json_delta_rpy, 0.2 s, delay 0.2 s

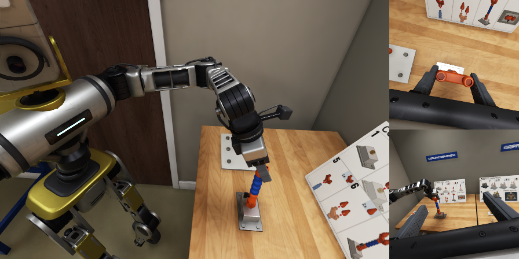R 237 -291 507, 82 56 -10, 57 -82 9, 110. L 551 180 224, 40 17 -90, 39 -92 0, 61. Base. Camera 555 -197 624, -36 68 -64, 89 46 -1

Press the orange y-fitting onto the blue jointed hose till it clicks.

{"left": {"grip": 0.69}}
